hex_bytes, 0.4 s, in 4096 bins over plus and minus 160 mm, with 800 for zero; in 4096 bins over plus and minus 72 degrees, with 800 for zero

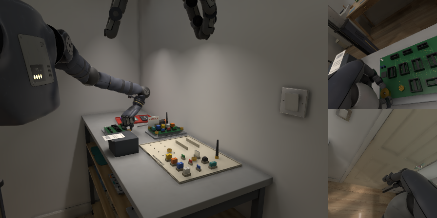R -8 -39 304, 0 100 0, 100 0 6, 96, tips 15 -12 123, 21 106 124, 4 106 125, -13 107 122, -28 104 102. L -196 372 1177, 0 100 0, 69 0 73, 8, tips 17 -30 124, 16 -61 124, 6 -45 62, -10 -43 56, -22 -42 51. Base. Camera 414, 0 21 98, 100 0 0

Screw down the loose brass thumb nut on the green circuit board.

8008008008008008000008008008008008008008008008008008008008008008008037FA7EE800800800EE67FF89D82A7EE795825800800800800800800800800800800800800
